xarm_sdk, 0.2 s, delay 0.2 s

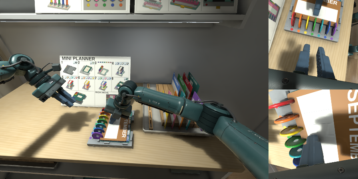R 495 60 43, 7 41 -91, -15 -90 -41, 0. L 515 221 161, -8 -58 -81, -99 14 -1, 15. Base. Head -6 35. Camera 116 -10 489, 81 -9 -57, -11 -99 0
right.set_servo_cartesian([494.8, 60.5, 43.4, -155.5, -0.3, -9.5])
right.set_gripper_position(0)
left.set_servo_cartesian([515.0, 221.1, 161.3, -179.3, -36.0, -98.7])
left.set_gripper_position(114)
base.move(0.0, 0.0, 0.0)
head.move(-6.0, 35.1)

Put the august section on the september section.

right.set_servo_cartesian([493.5, 31.4, 95.0, -157.2, -1.7, -10.0])
right.set_gripper_position(179)
left.set_servo_cartesian([515.6, 221.6, 161.8, -179.3, -36.0, -98.7])
base.move(0.1, 0.1, 0.0)
head.move(-5.9, 35.1)
